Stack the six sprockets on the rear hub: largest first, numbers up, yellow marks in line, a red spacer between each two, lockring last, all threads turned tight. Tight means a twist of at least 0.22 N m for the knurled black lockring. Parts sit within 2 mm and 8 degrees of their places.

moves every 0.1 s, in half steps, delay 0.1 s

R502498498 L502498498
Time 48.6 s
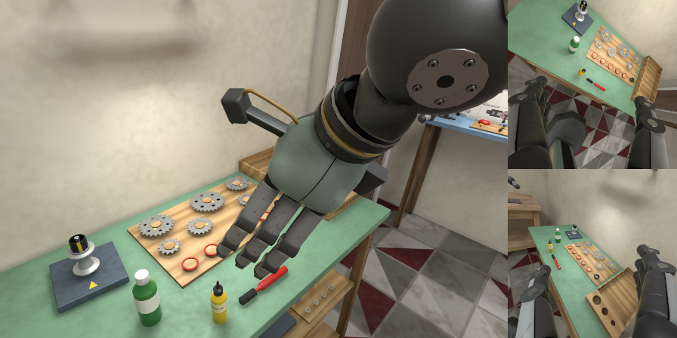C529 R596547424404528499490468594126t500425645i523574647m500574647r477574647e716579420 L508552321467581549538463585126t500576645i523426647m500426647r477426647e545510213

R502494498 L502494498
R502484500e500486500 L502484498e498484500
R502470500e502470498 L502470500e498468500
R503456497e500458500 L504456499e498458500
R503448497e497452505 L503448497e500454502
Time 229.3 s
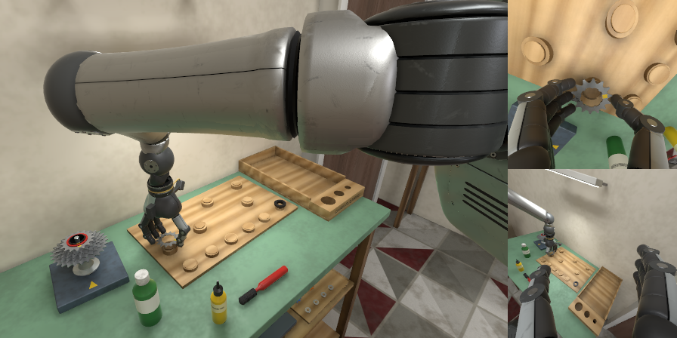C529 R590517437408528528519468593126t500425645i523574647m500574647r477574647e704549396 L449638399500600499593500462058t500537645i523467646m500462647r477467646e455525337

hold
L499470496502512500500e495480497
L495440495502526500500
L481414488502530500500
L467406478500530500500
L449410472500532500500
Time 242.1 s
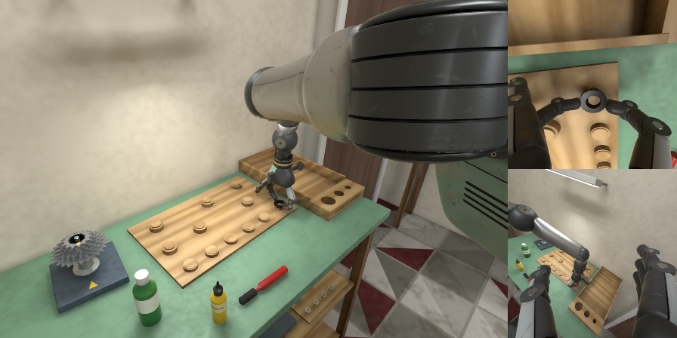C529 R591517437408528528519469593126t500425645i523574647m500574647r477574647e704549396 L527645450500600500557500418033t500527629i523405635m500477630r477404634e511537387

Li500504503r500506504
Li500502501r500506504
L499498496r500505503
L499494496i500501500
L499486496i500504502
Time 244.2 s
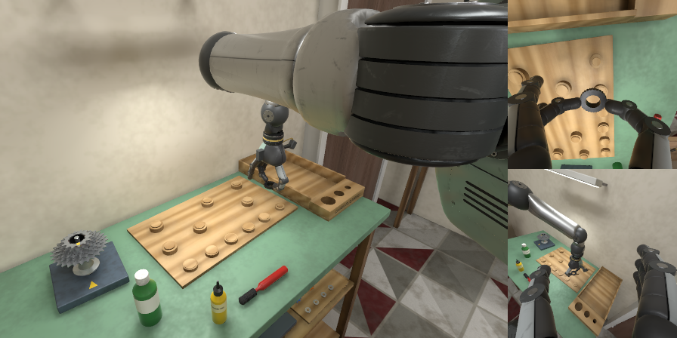C529 R591517437408527528519469593126t500425645i523574647m500574647r477574647e704549396 L516622443500600501557500418032t500527629i523421645m500477631r477422644e489522380

L408460444
L410468442
L408472442
L408476442
L404478441e454484436
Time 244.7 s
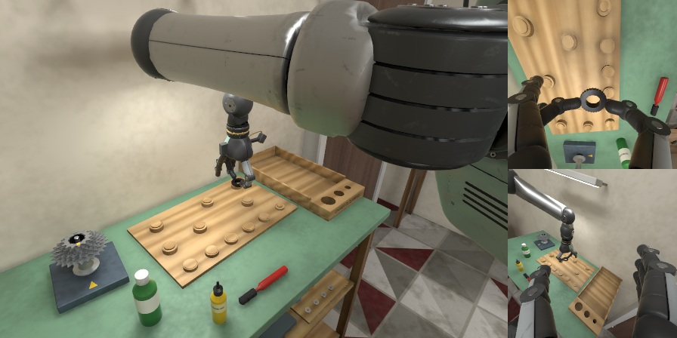C529 R590517437408528528519469593126t500425645i523574647m500574647r477574647e704549396 L491612429500600500557500418032t500527629i523421645m500477631r477422644e469514363

L404482441e458484437
L405484440e465486440
L405488440
L405490440
L405494440
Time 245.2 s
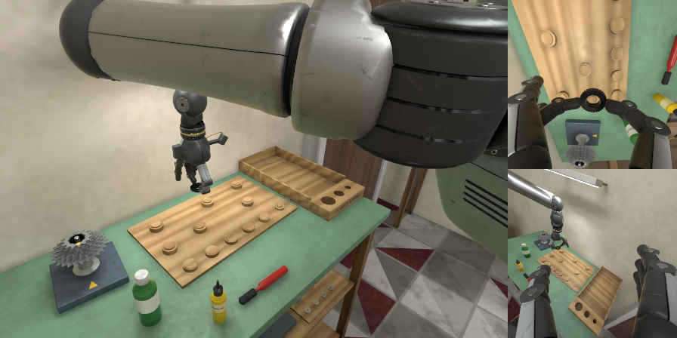C529 R590517437408528528519468593126t500425645i523574647m500574647r477574647e704549396 L465608414501600500557500418032t500527629i523421645m500477631r477422644e457511344

L406494442
L405496440
L405498440
Re499500504 L408502442e492498471
L408504442
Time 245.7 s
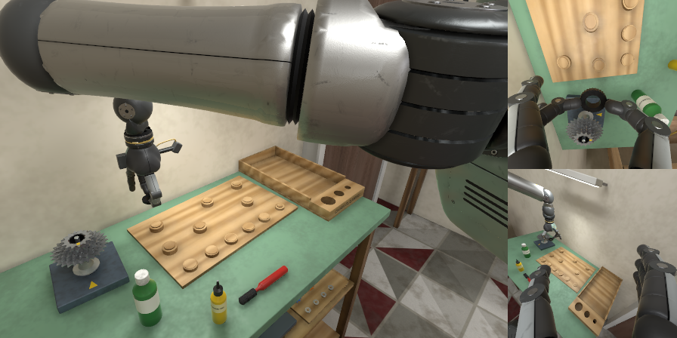C529 R590517437408528528519468593126t500425645i523574647m500574647r477574647e704549396 L441607400501600500557500418032t500527629i523421645m500477631r477422644e451511330

L408506442
L407512440
L413518445
L422522451498500502500
L441526463
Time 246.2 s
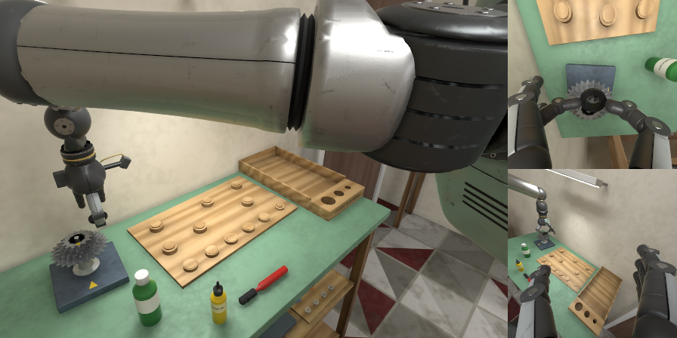C529 R590517437408528528519468593126t500425645i523574647m500574647r477574647e704549396 L413610383501600500557500418032t500527629i523421645m500477631r477422644e450513325

L464526477
L485518487
L499508494
L503500497
hold
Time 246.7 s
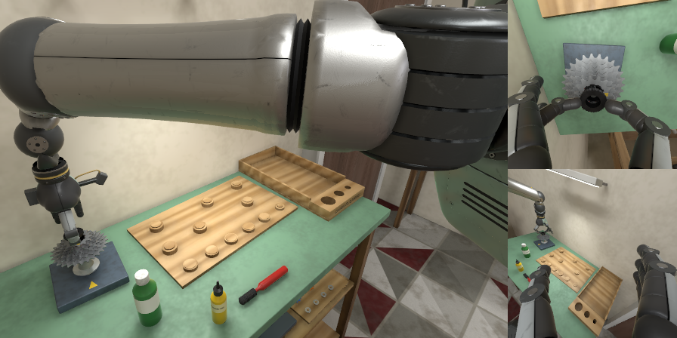C529 R590517437408528528519468593126t500425645i523574647m500574647r477574647e704549396 L403617378500600499557499418032t500527629i523421645m500477631r477422644e451517328

hold
hold
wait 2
L506496501
hold
L506496501
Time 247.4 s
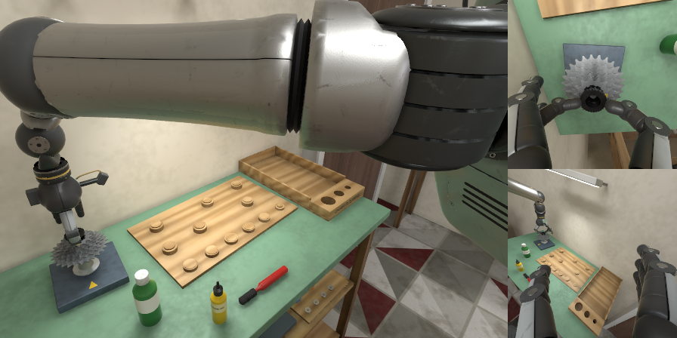C529 R590517437408528528519468593126t500425645i523574647m500574647r477574647e704549396 L404617378500600499557500418032t500527629i523421645m500477631r477422644e451517328

hold
hold
hold
L501502496502500500500
L501506496
L501508496
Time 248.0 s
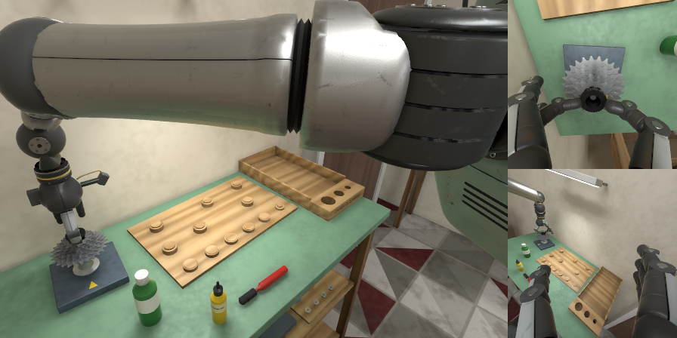C529 R590517437408528528519468593126t500425645i523574647m500574647r477574647e704549396 L404617378500600500557500418032t500527629i523421645m500477631r477422644e451517327

hold
L503502497
L503502497
hold
hold
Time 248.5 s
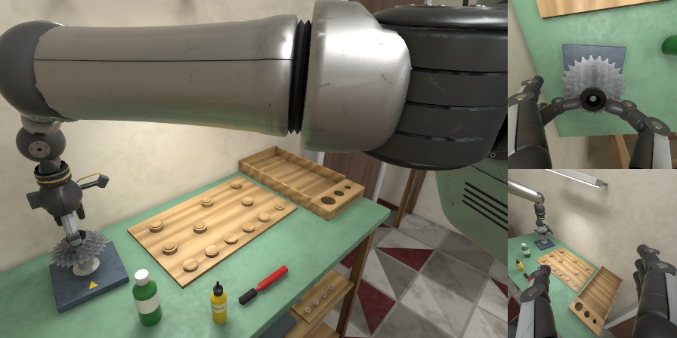C529 R590517437408528528519468593126t500425645i523574647m500574647r477574647e704549396 L404618378500600500557500418032t500526629i523421645m500477631r477422644e451518327

hold
L504502499500544500500t500493498m500512495e500492510
L504502499500588500500t500492497m500514494
L504500499500604500500i500501500
L504500499500606500500t500491497e500506510
Re494504501 L504500499500604500500r500500501
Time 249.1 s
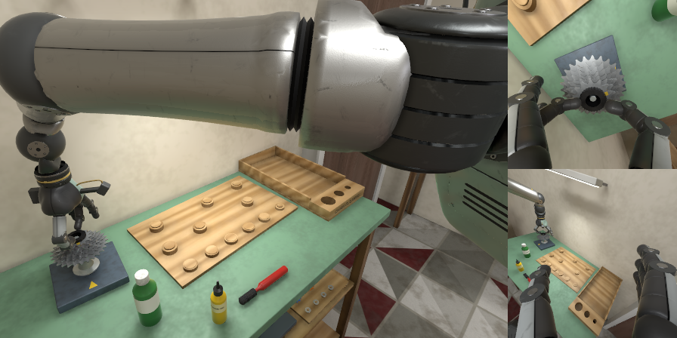C529 R590517437408528528519468593126t500425645i523574647m500574647r477574647e704549396 L404618378501600500510500400032t500526629i523422645m500477631r477422644e451516328

L506502499500606500500
L506502499500606500500e500504510
L506502499500604498500
L505502497500604500500e499506506
L505502497500606500500
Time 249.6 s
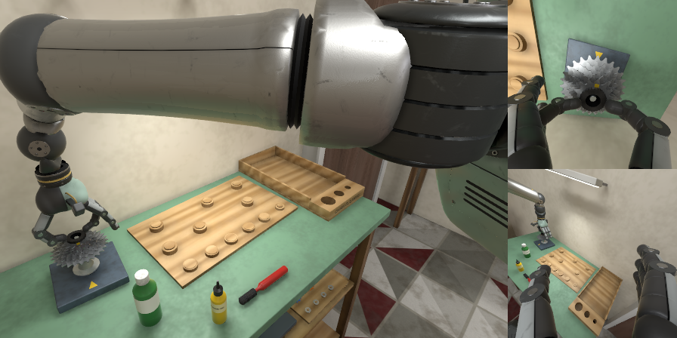C529 R590517437408528528519468593126t500425645i523574647m500574647r477574647e703549396 L404618378501600500430501429032t500526629i523422645m500477631r477422645e451516329

L505502497500606500500e499504504
L505502497500606500500
L505502497500604500500e499504504
L503502497498606500500
L503502495498606500500e499504506
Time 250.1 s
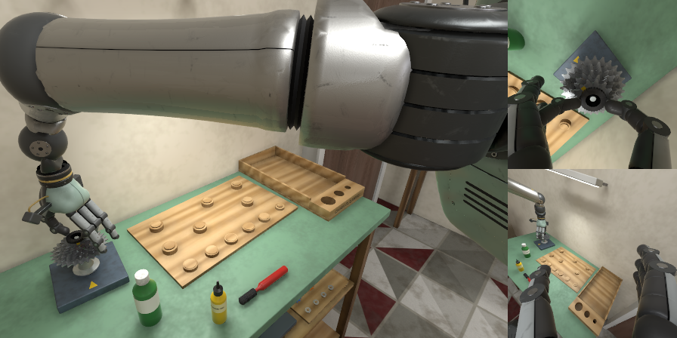C529 R590517437408528528519468593126t500425645i523574647m500574647r477574647e703549396 L405618378500600499404501527032t500526629i523422645m500477631r477422645e451516328

L503502495500604498500
L503502495500606498500e501504504
L503502495500606500500
L503502495500604500500e502504500
L503502495500606500500
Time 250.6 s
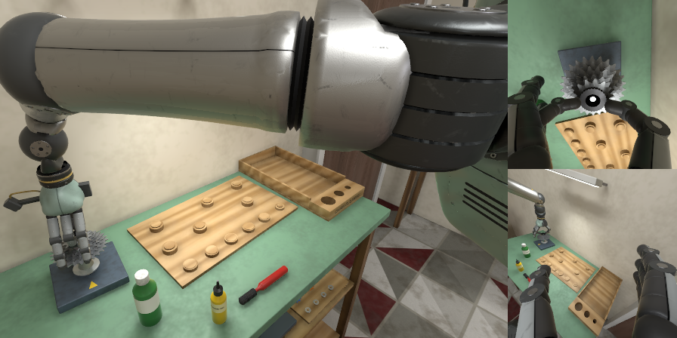C529 R590517437408528528519468593126t500425645i523574647m500574647r477574647e703550396 L405618378500600499468501595032t500526629i523422645m500477631r477422645e451515328

L501502496498604500500e500504508
L502502498498598500500
L502502498500562500500
L502502498500524500500
hold
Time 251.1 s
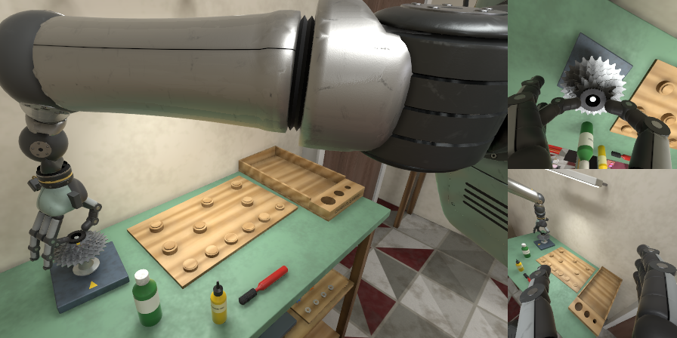C529 R590517437408528528519468593126t500425645i523574647m500574647r477574647e703550396 L404619378500600499548501588032t500526629i523422645m500477631r477422645e451515328

hold
Lt500494498m500511495
L503502497500498500500t500498500m500504499
L503502497500496500500t500501500m500499500
L502502498500490500500
L503500497500456500500t500502500
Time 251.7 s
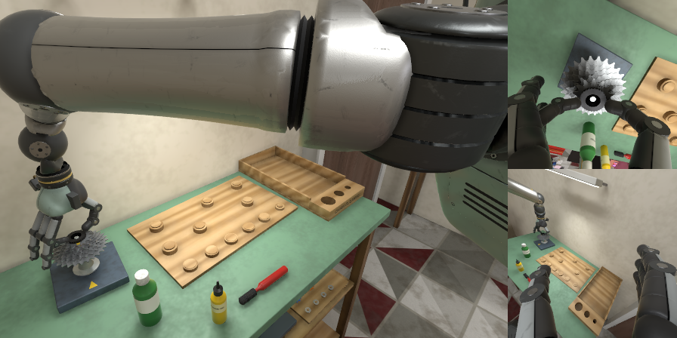C529 R590517437408528528519468593126t500425645i523574647m500574647r477574647e703550396 L404619377500600500550500586032t500527629i523422645m500477631r477422645e451515327

L504498499500418500500m500498501
L504498499500402500500t500504500m500496501
L504498499500400500500m500496500
L503498497500398500500t500502500i500489494r500489494
L503498497500398500500i500483491r500486492
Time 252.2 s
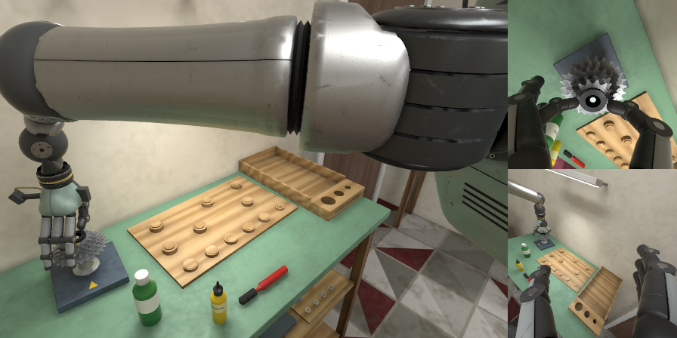C529 R590517437408528528519468593126t500425645i523574647m500574647r477574647e703550396 L405619378500600499483501599039t500530629i523422645m500473631r477422645e451518327

L504498499498398500500i500484490r500486492
L502498502498398500500t500499500i500486490r500487491
L502498500500400502500i500491493r500489492
L504496499500400502500i500493494
L503496497500398500500i500496497r500495495
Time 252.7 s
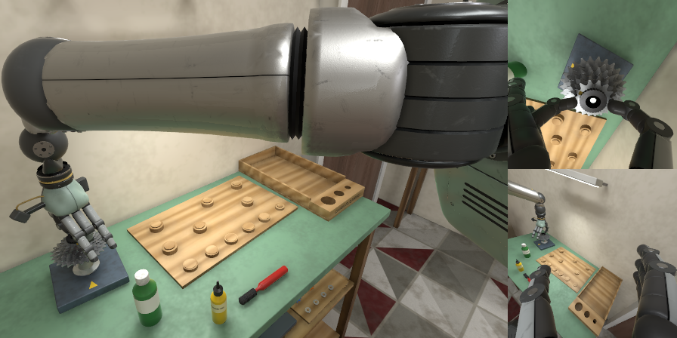C529 R590517437408528528519468593126t500425645i523574647m500574647r477574647e703550396 L405619378501600499410501543041t500530629i523401632m500472631r477403634e451521328

L502498500500400500500r500497497
L502498500500398500500
L502498500500398500500e502504510
L502498498500400500500
L502496500500398502500
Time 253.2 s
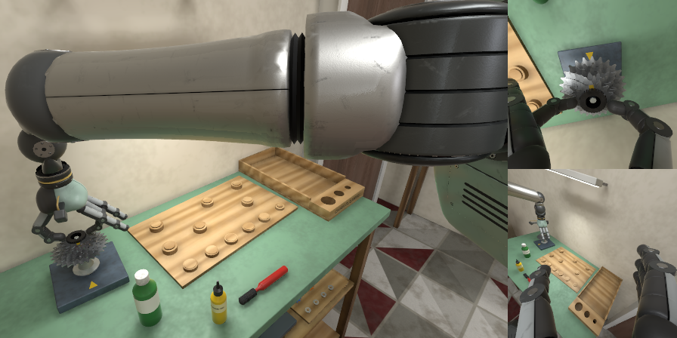C529 R590517437408528528519468593126t500425645i523574647m500574647r477574647e703550396 L404619378501600499413501451040t500530629i523397629m500472631r477398629e452524328

L502496498500398502500
L503498497500400500500
L503498495500400500500
L502498498500400500500
L502496498500396500500e501502506
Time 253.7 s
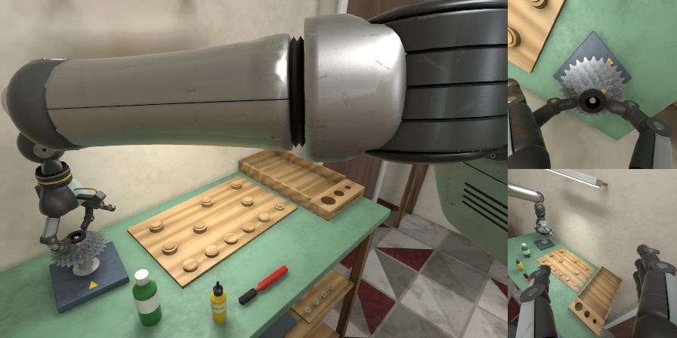C529 R590517437408528528519468593126t500425645i523574647m500574647r477574647e703550396 L404619378501600500489500401040t500530629i523397629m500472631r477398629e452526327

L503498497500398500500
L503496497500400500500
L503498495500398500500e501502504
L503498497500398502500
L503496497500406502500
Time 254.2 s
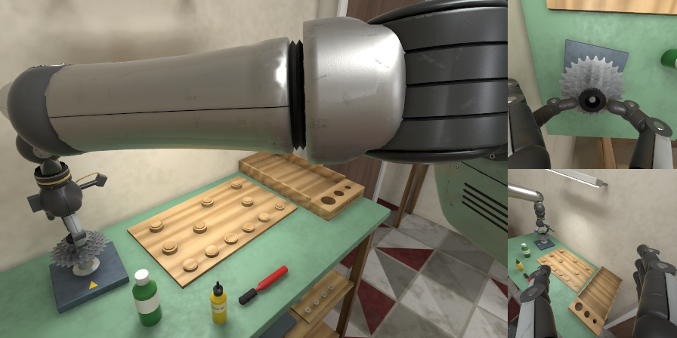C529 R590517437408528528519468593126t500425645i523574647m500574647r477574647e703550396 L404619378501600500575500434040t500530629i523397629m500472631r477398629e452527327

L503496497500440500500
L502498498500478500500
L502498500
hold
Lt500498500m500502500
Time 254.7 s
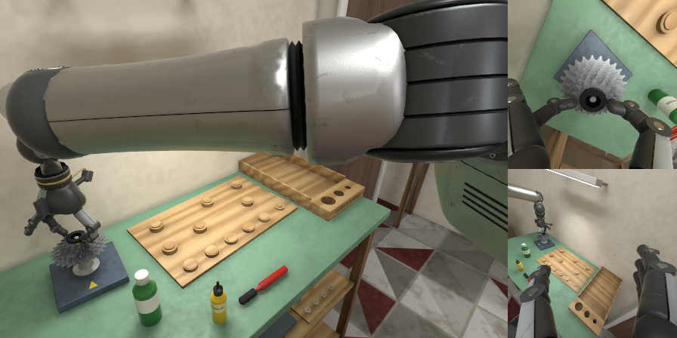C529 R590517437408528528519468593126t500425645i523574647m500574647r477574647e703550396 L404619378500600500597500474040t500530629i523397629m500472631r477398629e452528326

L504496499500502500500t500495500m500505500
L502498500500504500500m500505500
L502498500t500496500m500505500
L502498500500504502500t500500499m500502499
Lt500498498i500502502m500506497r500503503
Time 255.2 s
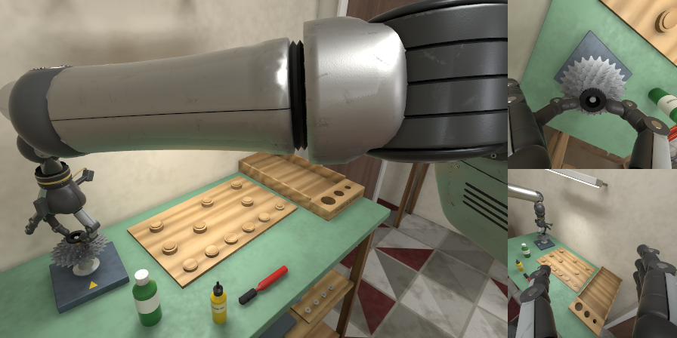C529 R590517437408528528519468593126t500425645i523574647m500574647r477574647e703550396 L404619378500600500596500472034t500527629i523397629m500475631r477398629e452527327

L502500498500510500500i500503503r500505504
L502498500500546500500t500497499i500504504r500506505e500492510
L504498499500584500500t500496499i500504503m500505499r500506504
L504498499500600500500r500505504
L503498497500604500500t500495499i500501501m500505499r500505504
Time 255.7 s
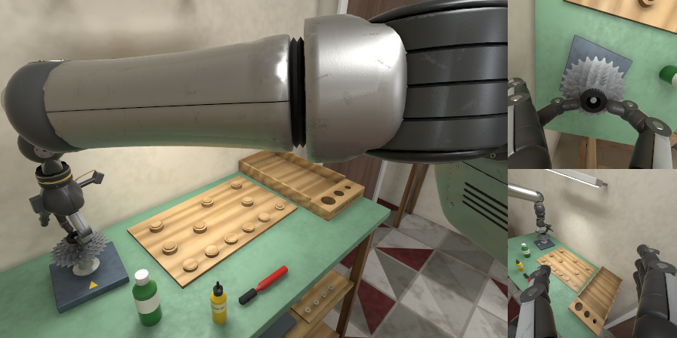C529 R590517437408528528519468593126t500425645i523574647m500574647r477574647e703550396 L404619378500600500581500442033t500528629i523402633m500477630r477403634e452526327

L503500497500604500500i500499500m500506498r500504503
L503500497500602498500t500494498i500499499m500507498r500505503
L503500497500604498500i500501501m500509498r500504503
L503500497500606500500t500493497i500504503m500510497r500505503
L503500497500604500500i500505504r500506503e500486510
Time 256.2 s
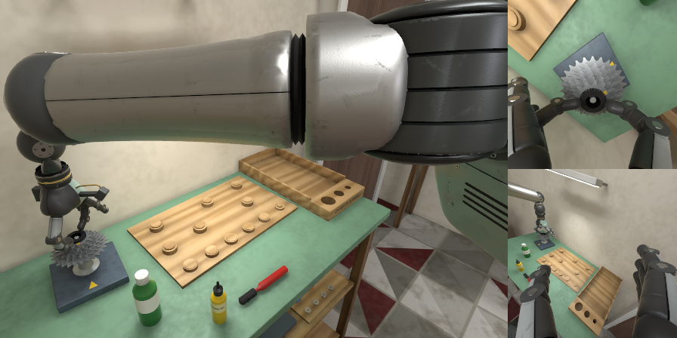C529 R590517437408528528519468593126t500425645i523574647m500574647r477574647e703550396 L404619378501600500498500400033t500527629i523405636m500476630r477410639e452524327

L503500497500604500500t500492497i500503502m500511496r500504502
L503500497500604500500i500502501m500512496r500505503
L503500497500604500500t500491496r500505503
L503500497498604500500
L503500497500606500500i500498499
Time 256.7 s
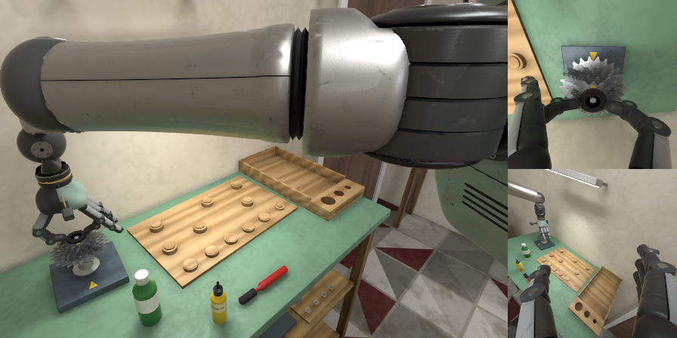C529 R590517437408528528519468593126t500425645i523574647m500574647r477574647e703550396 L404619378501600500411501455033t500527629i523414642m500476630r477418644e451521328

L503500497500604500500
L502500498500604500500r500502501
L502500498500604500500
L502500498500606502500
L502500498500606502500e499484504
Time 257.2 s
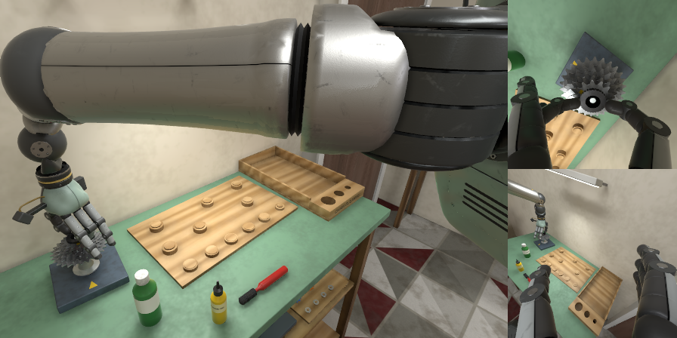C529 R590517437408528528519468593126t500425645i523574647m500574647r477574647e703550396 L404619378501600499413501549033t500527629i523411640m500476630r477421645e451519329

L501500496500604500500
L501500496500604500500
L502500498500604500500e502502502
Re500502500 L502500498500604500500
L502500498500596500500e502504502
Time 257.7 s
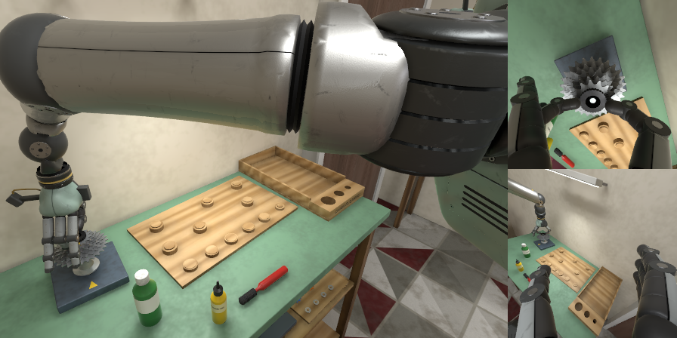C529 R590517437408528528519469593126t500425645i523574647m500574647r477574647e703550397 L404619378500600499492501600033t500527629i523411640m500476630r477421645e451516329

Re500498498 L502500498500560500500
Le500510502
Re499498496
L501500496502500502500t500493497m500512496r500501500
L502500498t500491496m500512495
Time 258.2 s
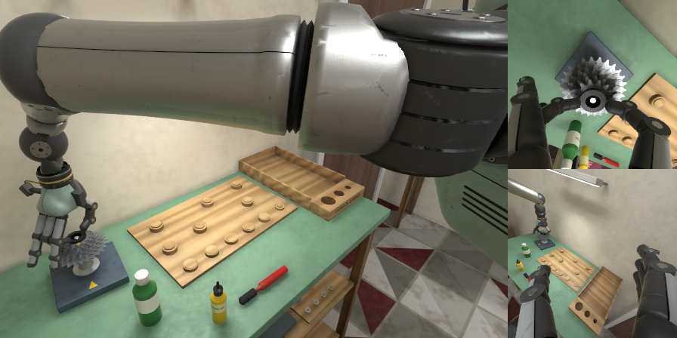C529 R590517437408528528519469593126t500425645i523574647m500574647r477574647e703550397 L404619378500600499528501596033t500527629i523411640m500476630r477421645e451516329

hold
Lt500493497m500509497
L502500498500498500500t500498499m500503499
L502500498500496500500t500501500m500500501
Lm500499500
L502500498500488500500t500501500
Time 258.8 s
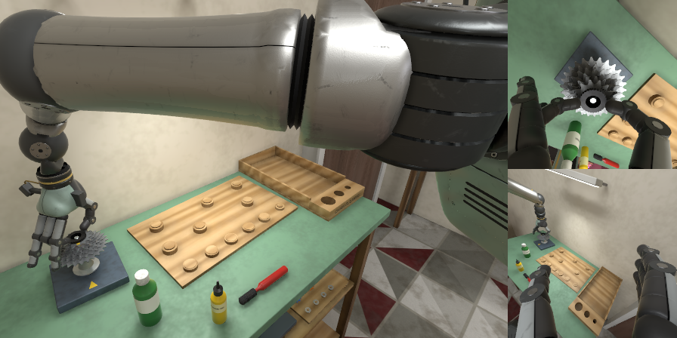C529 R590517437408528528519468593126t500425645i523574647m500574647r477574647e703550396 L404619378499600499528501596033t500527629i523411640m500477630r477422645e451515328

L502500498500454500500t500502500m500498500
L502498498500416500500t500504500m500496500
L503498497500400500500
L505496497500398500500t500502500i500497498r500494497
L504496499500396500500t500500501i500494495r500487493
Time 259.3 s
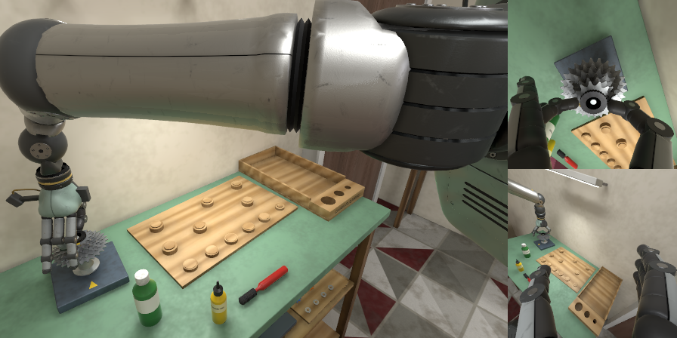C529 R590517437408528528519468593126t500425645i523574647m500574647r477574647e703550396 L404620377500600499476501597040t500530629i523411640m500473630r477422645e451517328

L504496499500396500500t500499500i500495496r500486492
L504498499500398500500i500490492r500487492
L504498499500398502500t500499500i500489491r500488492
L504498499500398500500i500491492r500490493
L504496499500398500500i500493494r500493494
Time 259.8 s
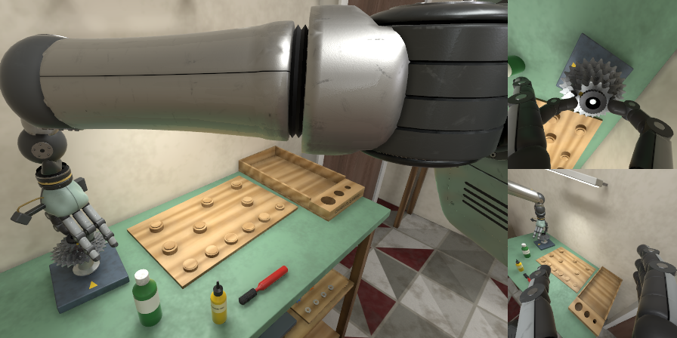C529 R590517437408528528519468593126t500425645i523574647m500574647r477574647e703550396 L404619377501600499406501535040t500530629i523405635m500472630r477405635e451521328

L502496498500396500500i500493494
L504498499500396500500r500498498
L504498499500396500500i500496497
L504498499500398500500r500497498
L502498498500398500500r500496496
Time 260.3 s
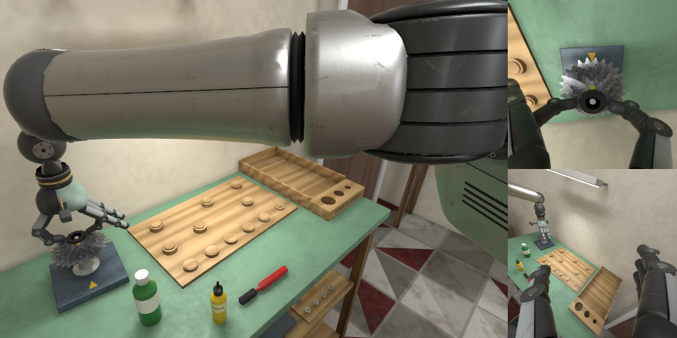C529 R590517437408528528519468593126t500425645i523574647m500574647r477574647e703550396 L404619378501600500418501442040t500530629i523397629m500472630r477400632e452524328

L502496498498398500500r500497497
L504496499498396500500r500498498
L504498499500398502500
L503498497500398502500
L502498498500398500500e503502505
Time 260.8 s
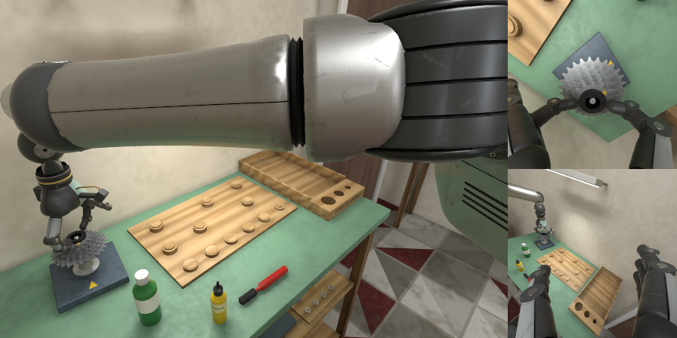C529 R590517437408528528519468593126t500425645i523574647m500574647r477574647e703550396 L404619378501600500501500400040t500530629i523397629m500472630r477397629e452527327

L502498500500398500500
L502496500500398502500e500498502
L503496497500398502500
L503496497500406500500
L503498497500440500500
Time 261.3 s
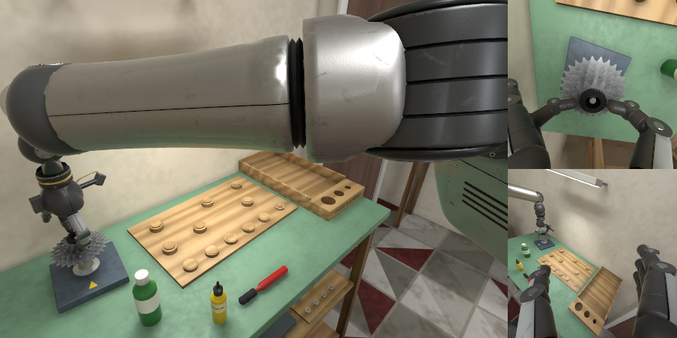C529 R590517437408528528519468593126t500425645i523574647m500574647r477574647e703549396 L404619378500600500582500443040t500530629i523397629m500472630r477397629e452527326

hold
hold
L503498497500500500500
hold
Lt500498500m500501500
L502496500500502500500t500495500m500505500
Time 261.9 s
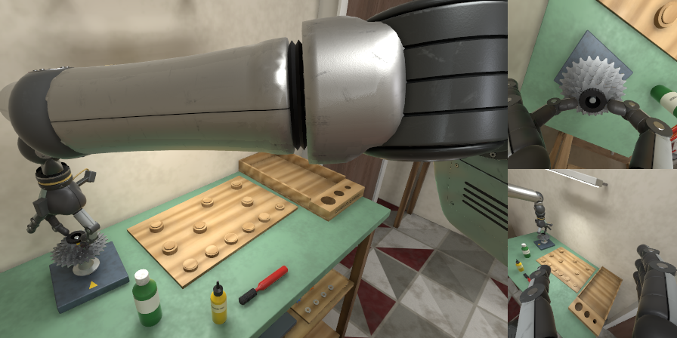C529 R590517437408528528519468593126t500425645i523574647m500574647r477574647e703550396 L404619378500600500595500467040t500530629i523397629m500472630r477397629e452528327

L502496500502504500500t500495500
hold
L502498498500502502500t500501500m500500501
L502498498500504502500t500499499i500502502m500504499r500502502
L502498498500510500500t500498498i500505505m500505498r500505505
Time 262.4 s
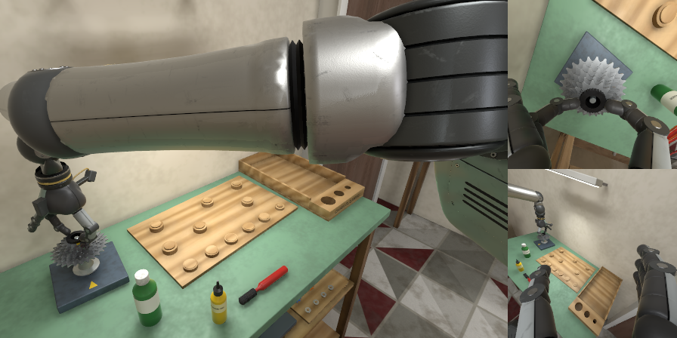C529 R590517437408528528519468593126t500425645i523574647m500574647r477574647e703550396 L404619378500600501594500465034t500527629i523397629m500476631r477397629e452528326

L503498497500544500500t500497499i500506505m500506498r500506505
L504498499500582500500t500496499i500504503r500505504
L504498499500602500500i500502501
L504498499500602500500r500504503
L504500499500602500500r500504503
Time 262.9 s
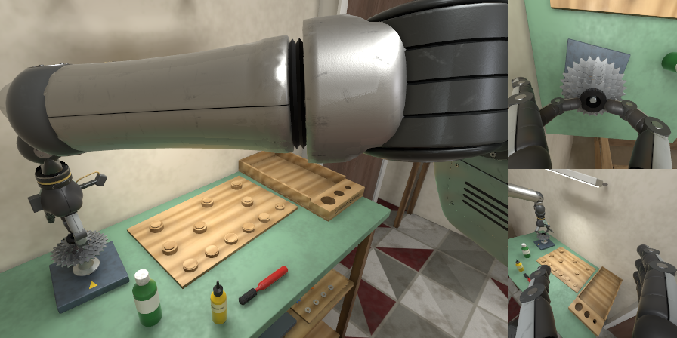C529 R590517437408528528519468593126t500425645i523574647m500574647r477574647e703550396 L404619378500600501564500423032t500527629i523406636m500477630r477403634e452527326

L504500499500604500500i500496497
L503500497500602500500
L503500497500604500500e500488510
L503500497500602500500
L505500497500602500500
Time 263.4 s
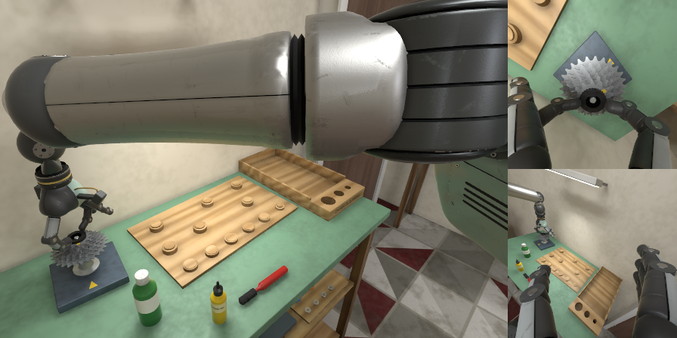C529 R590517437408528528519468593126t500425645i523574647m500574647r477574647e703550396 L404619378501600500473501404032t500527629i523405635m500477630r477407637e452524327

L503500497500604500500
L503500497500604500500
L503500497500602500500
L503500497500602500500
L503500497500604500500
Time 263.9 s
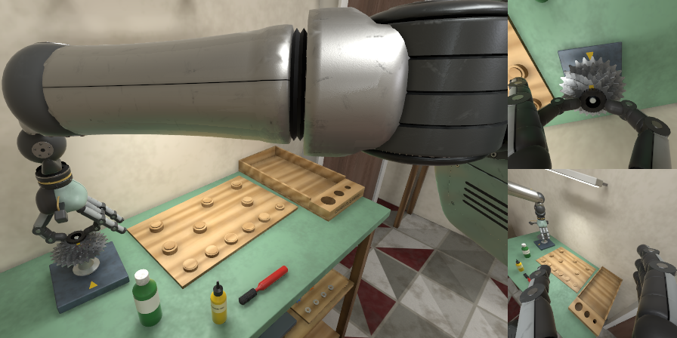C529 R590517437408528528519468593126t500425645i523574647m500574647r477574647e703550396 L404619378501600500406501467032t500527629i523404635m500477630r477407637e451522328

L503500497500604500500
L503500497500604500500
L503500497500602502500e498482502
L503500497500604502500
L502500498500602500500
